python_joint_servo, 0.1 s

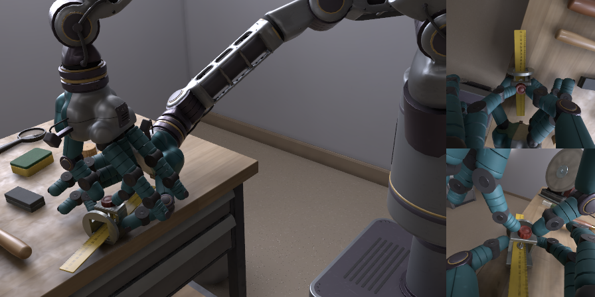R joints -45 100 13 41 68 37 -40, 445 828 838, -26 90 -34, 92 33 20, 56, tips 0 -42 221, 37 125 232, 0 42 226, -37 125 232. L joints 27 34 -40 81 13 54 134, 447 827 898, -1 0 -100, 94 33 -1, 23, tips 0 27 231, 37 -152 217, 0 -24 233, -37 -153 216. Torso joints 29. Camera -296 1252 1423, 61 -64 -47, -74 -67 -5
right.servo_j([-0.782, 1.749, 0.222, 0.724, 1.183, 0.651, -0.705])
right.gripper.move(0.056)
right.move_thumb(0.000, -0.042, 0.221)
right.move_index(0.037, 0.125, 0.232)
right.move_middle(0.000, 0.042, 0.226)
right.move_ring(-0.037, 0.125, 0.232)
left.servo_j([0.475, 0.586, -0.703, 1.422, 0.223, 0.945, 2.341])
left.gripper.move(0.023)
left.move_thumb(0.000, 0.027, 0.231)
left.move_index(0.037, -0.152, 0.217)
left.move_middle(0.000, -0.024, 0.233)
left.move_ring(-0.037, -0.153, 0.216)
torso.move(0.029)

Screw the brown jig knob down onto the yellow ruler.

right.servo_j([-0.782, 1.751, 0.222, 0.721, 1.182, 0.652, -0.706])
right.gripper.move(0.041)
right.move_thumb(0.000, -0.033, 0.218)
right.move_middle(0.000, 0.027, 0.221)
right.move_ring(-0.037, 0.126, 0.232)
left.servo_j([0.562, 0.556, -0.570, 1.420, 0.138, 0.935, 1.914])
left.gripper.move(0.006)
left.move_thumb(0.000, 0.025, 0.231)
left.move_index(0.037, -0.143, 0.223)
left.move_middle(0.000, -0.020, 0.232)
left.move_ring(-0.037, -0.144, 0.222)
